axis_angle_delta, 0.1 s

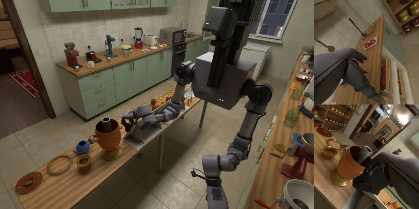R 372 -426 341, -4 -18 -98, 23 -96 17, 29, tips 15 24 124, 22 68 125, 5 67 125, -12 43 56, -28 40 51. L 528 274 334, 4 25 -97, -83 -53 -17, 96, tips 15 12 123, 26 -105 124, 5 -106 125, -16 -106 122, -40 -102 103. Base. Camera 951 281 1117, -65 -51 -55, -64 77 4

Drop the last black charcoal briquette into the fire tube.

right position: 1.9 -3.4 3.4; rotation: -0.01 0.00 1.00 3.4; gripper: 1.4; thumb: 0.1 1.5 -0.4; index: 0.0 -0.5 -0.1; middle: 0.0 -0.8 -0.3; ring: 0.0 0.0 0.0; little: 0.0 0.0 0.0
left position: 0.0 -0.1 0.0; rotation: -0.87 -0.36 -0.35 0.2
base: 0.0 0.0 0.0
